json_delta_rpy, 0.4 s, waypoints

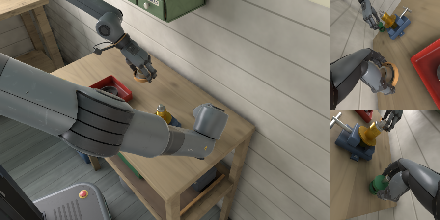R 630 -212 64, 31 0 -95, 20 98 7, 41, tips 17 17 123, 26 77 125, 6 72 124, -14 43 56. L 545 133 77, 26 13 -96, -44 90 1, 69, tips 16 -3 124, 27 -88 125, 6 -87 124, -13 -42 57. Base. Camera 283 -704 788, 26 63 -73, 91 -42 -4

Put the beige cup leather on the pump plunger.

{"right": {"position": {"x": -0.5, "y": -0.1, "z": 1.2}, "grip": 0.27, "thumb": {"thumb_x": 2.0, "thumb_y": 18.1, "thumb_z": -3.7}, "index": {"index_x": -1.0, "index_y": -13.0, "index_z": -2.5}, "middle": {"middle_x": 0.0, "middle_y": -3.1, "middle_z": -0.9}, "ring": {"ring_x": 0.1, "ring_y": 0.1, "ring_z": 0.0}}, "left": {"position": {"x": -44.5, "y": -129.8, "z": 63.7}, "rotation": {"roll": -0.1, "pitch": 0.1, "yaw": -1.0}, "grip": 0.56, "thumb": {"thumb_x": 0.4, "thumb_y": -14.9, "thumb_z": 0.9}, "index": {"index_x": -0.9, "index_y": 9.0, "index_z": 0.0}, "middle": {"middle_x": 0.0, "middle_y": 8.1, "middle_z": -0.8}, "ring": {"ring_x": 0.2, "ring_y": 0.7, "ring_z": 0.6}}}
